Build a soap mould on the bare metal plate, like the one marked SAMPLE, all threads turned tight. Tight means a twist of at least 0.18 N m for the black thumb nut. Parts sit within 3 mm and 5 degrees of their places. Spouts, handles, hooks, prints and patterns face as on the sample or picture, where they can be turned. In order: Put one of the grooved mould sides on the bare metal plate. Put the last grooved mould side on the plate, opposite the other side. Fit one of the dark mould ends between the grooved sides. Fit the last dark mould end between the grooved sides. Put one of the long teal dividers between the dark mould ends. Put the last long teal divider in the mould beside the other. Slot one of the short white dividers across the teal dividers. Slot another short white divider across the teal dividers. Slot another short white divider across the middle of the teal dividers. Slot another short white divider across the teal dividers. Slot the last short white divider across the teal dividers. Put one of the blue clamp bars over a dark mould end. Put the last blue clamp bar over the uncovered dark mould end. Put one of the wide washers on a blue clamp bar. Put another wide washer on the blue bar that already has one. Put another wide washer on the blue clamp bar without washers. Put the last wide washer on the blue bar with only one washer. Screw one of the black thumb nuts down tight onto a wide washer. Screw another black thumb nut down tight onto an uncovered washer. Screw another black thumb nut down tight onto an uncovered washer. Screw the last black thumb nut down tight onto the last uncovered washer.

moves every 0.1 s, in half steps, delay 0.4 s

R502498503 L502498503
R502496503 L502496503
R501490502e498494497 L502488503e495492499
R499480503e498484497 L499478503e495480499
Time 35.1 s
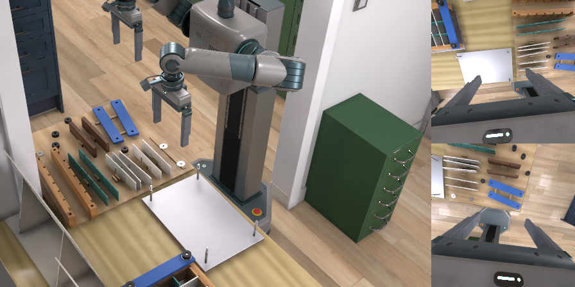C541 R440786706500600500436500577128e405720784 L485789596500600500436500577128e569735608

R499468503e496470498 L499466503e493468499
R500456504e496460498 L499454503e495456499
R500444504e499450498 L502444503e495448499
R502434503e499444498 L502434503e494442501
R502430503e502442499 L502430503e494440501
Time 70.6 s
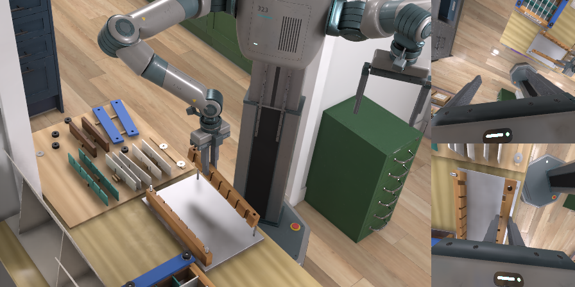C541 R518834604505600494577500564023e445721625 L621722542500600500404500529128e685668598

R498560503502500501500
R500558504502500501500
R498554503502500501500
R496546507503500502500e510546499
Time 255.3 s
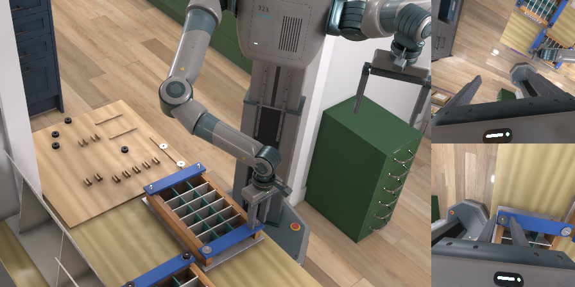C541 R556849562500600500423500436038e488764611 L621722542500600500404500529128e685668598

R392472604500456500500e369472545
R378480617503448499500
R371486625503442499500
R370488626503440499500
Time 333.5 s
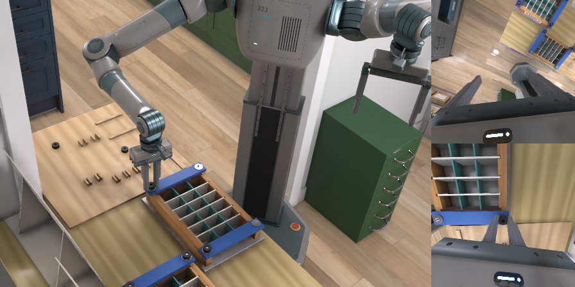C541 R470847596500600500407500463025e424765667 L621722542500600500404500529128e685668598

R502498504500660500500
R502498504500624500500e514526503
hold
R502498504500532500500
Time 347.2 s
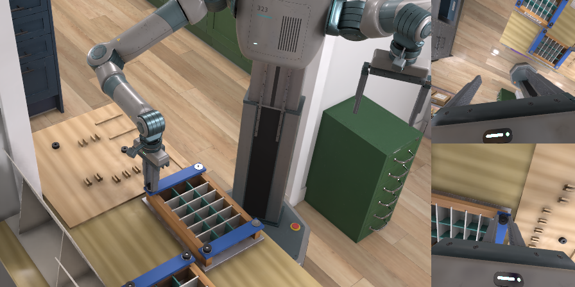C541 R470848596500600500441500581025e427773670 L621722542500600500404500529128e685668598

hold
R501498503500452500510
R501498503500402500500
R502498501500360500500
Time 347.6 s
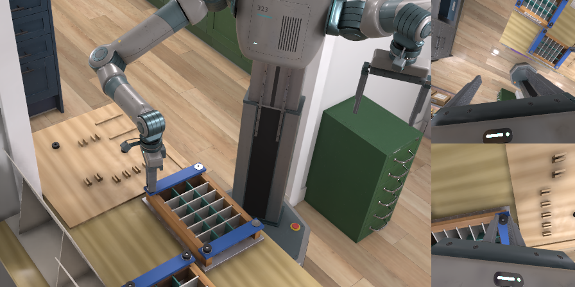C541 R470848596500600500470500595025e428775670 L621722542500600500404500529128e685668598

R502498501500344500500
R502498501500338500500e488462481
R501498503500338500500
R499498502500340500500
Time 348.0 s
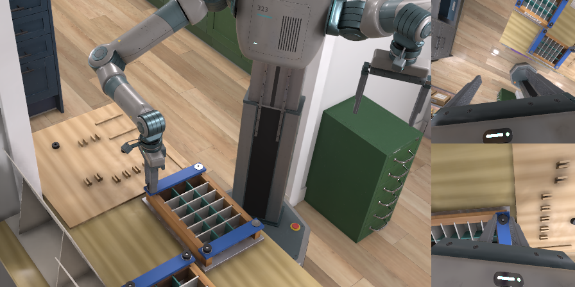C541 R470848596500600500453500588035e428774670 L621722542500600500404500529128e685668598

R499498502500342500500
R499498502500344500500
R499498502500344500500
R501498503500344500500e494470483
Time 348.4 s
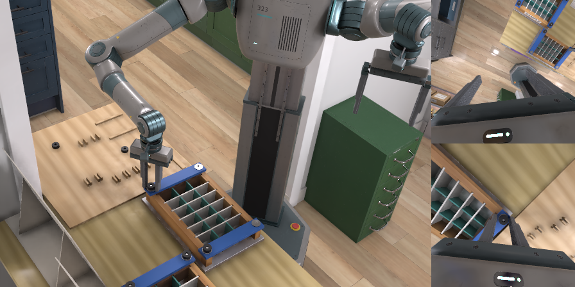C541 R471848596500600500405500532035e425768668 L621722542500600500404500529128e685668598

R501498503500344500500
R501498503500346500500
R501498503500346500500
R501498503500346500500
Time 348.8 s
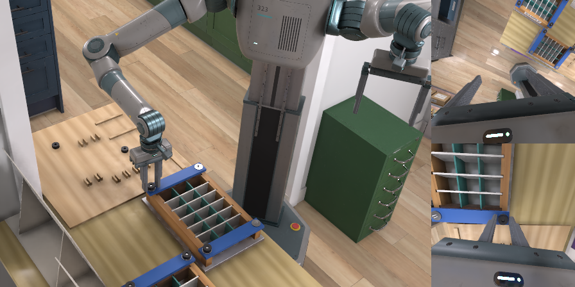C541 R470848596500600500420500440035e424764666 L621722542500600500404500529128e685668598

R501498503500344500500
R501498503500344500500e498472483
R501498503500344500500
R501498503500388500500
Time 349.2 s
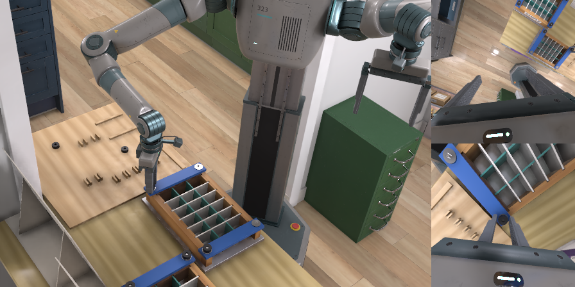C541 R470848596500600500493500400035e423759664 L621722542500600500404500529128e685668598

R502498501500476500500
R501498503500564500484
R499498502500622500500
R499498502500646500500e504522509
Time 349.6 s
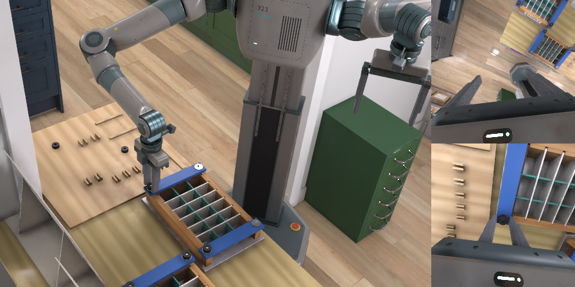C541 R470848596500600500570501429035e422755662 L621722542500600500404500529128e685668598

R501498503498654499500
R501498503498656499500
R501498503500656500492
R501498503500654500500
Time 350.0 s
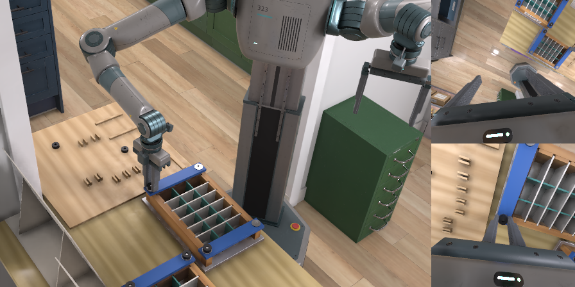C541 R470848596500600501565501424025e423756662 L621722542500600500404500529128e685668598

R501498503500654500500e508526507
R501498503500654500500
R501498503500656500500
R501498503500656500500
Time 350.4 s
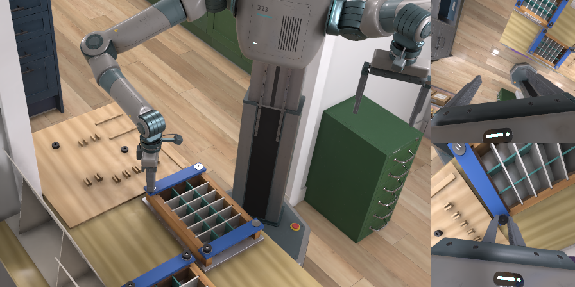C541 R470848596500600500497500400025e423760664 L621722542500600500404500529128e685668598

R501498503500658500500
R501498503500660500500e512530507
R501498503500662500500
R501498503500662500500
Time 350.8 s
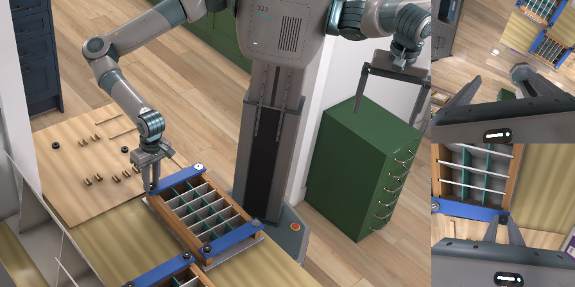C541 R470848596500600500417500444025e424764666 L621722542500600500404500529128e685668598

R501498503500662500500
R501498503500660500500e517534507
R501498503500624500500
R501498503500574500500
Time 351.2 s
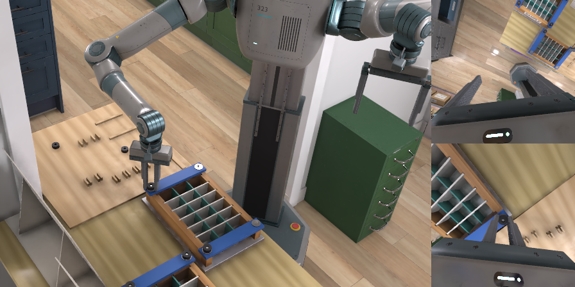C541 R470848596500600500404500528025e426769668 L621722542500600500404500529128e685668598

R501498503500532500500
hold
hold
hold
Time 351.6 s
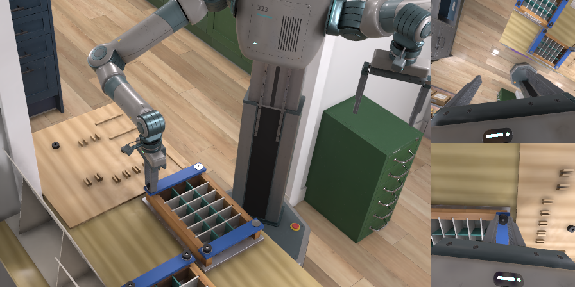C541 R470848596500600500458500591025e428774670 L621722542500600500404500529128e685668598

R501498503500454500510
R501498503500408500500
R502498501500370500500
R502498501500356500500
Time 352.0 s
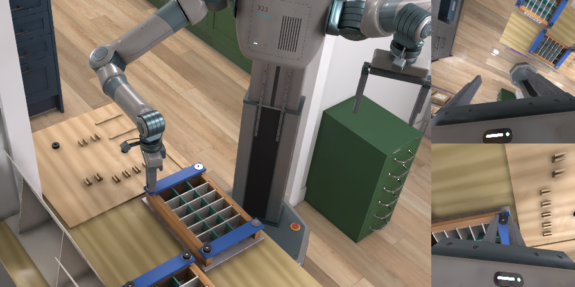C541 R470848596500600500471500596025e428775670 L621722542500600500404500529128e685668598

R502498501500352500500e489466482
R501498503500350500500
R499498502500350500500
R499498502500350500500
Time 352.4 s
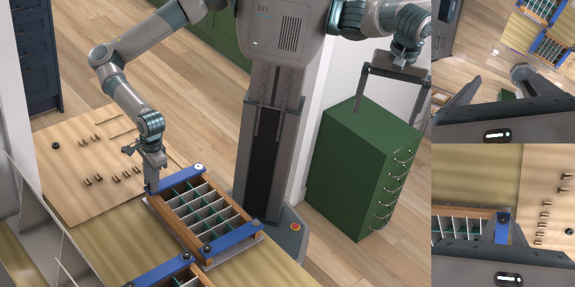C541 R470848596500600500438500578035e427773669 L621722542500600500404500529128e685668598

R499498502500350500500
R501498503500350500500e493470484
R501498503500350500500
R501498503500350500500
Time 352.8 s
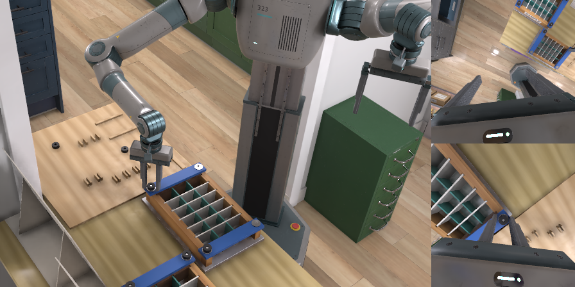C541 R471848596500600500402500519035e425768667 L621722542500600500404500529128e685668598

R501498503500348500500
R501498503500348500500
R499498502500350500500
R501498503500350500500e497472482
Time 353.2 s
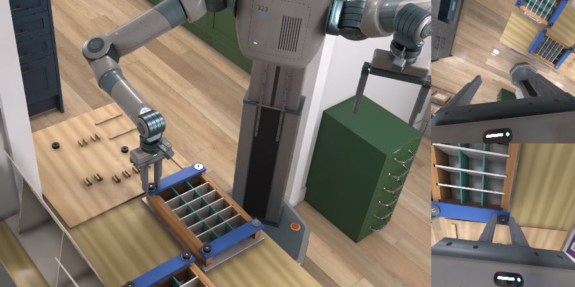C541 R470848596500600500426500433035e424763665 L621722542500600500404500529128e685668598

R501498503500350500500
R501498503500364500500
R499498502500440500500
R499498502500530500484
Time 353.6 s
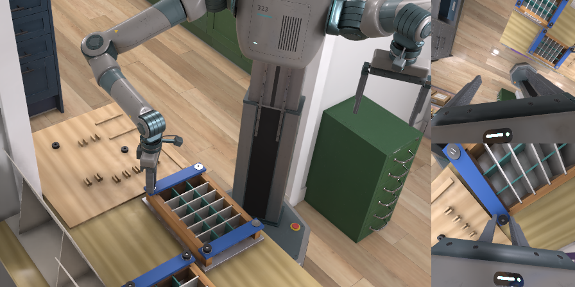C541 R470848596500600500499500400035e423759664 L621722542500600500404500529128e685668598

R501498503500602500500
R501498503500636500500e505522507
R501498503498646499500
R501498503498650499500
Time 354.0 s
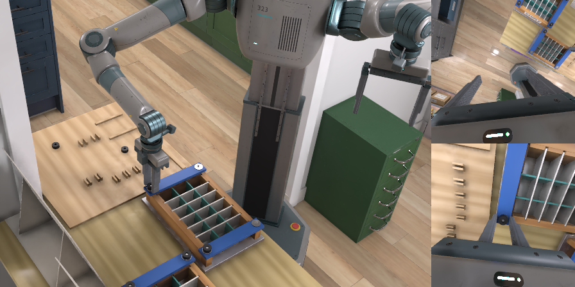C541 R470848596500600500565501424035e422755662 L621722542500600500404500529128e685668598

R501498503500650500493
R501498503500650500504
R501498503500650500500e508524507
R501498503500650500500
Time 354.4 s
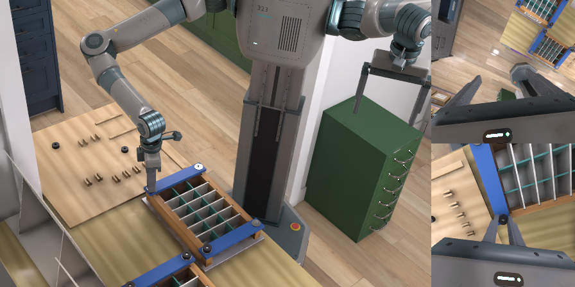C541 R470848596500600501509501400025e423758663 L621722542500600500404500529128e685668598

R501498503500652500500
R501498503500652500500
R501498503500500500500
hold
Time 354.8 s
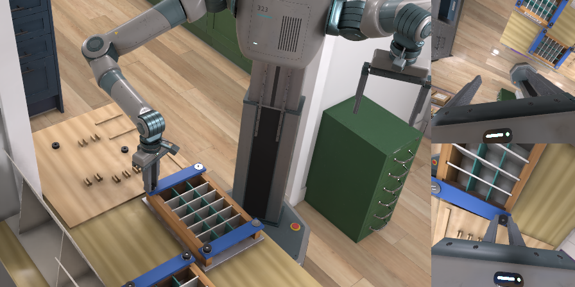C541 R470848596500600500434500425025e424763665 L621722542500600500404500529128e685668598

hold
hold
hold
R501498503500498500490
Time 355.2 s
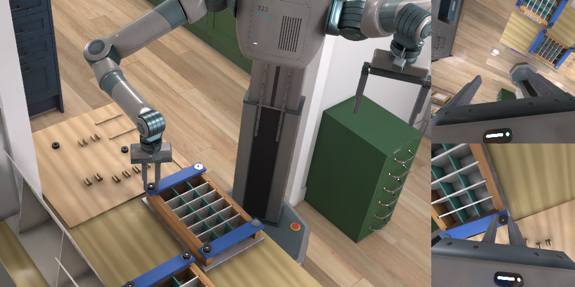C541 R470848596500600500401500488026e425767667 L621722542500600500404500529128e685668598

R501498503500514500500
R501498503500530500500
R501498503500532500500
hold
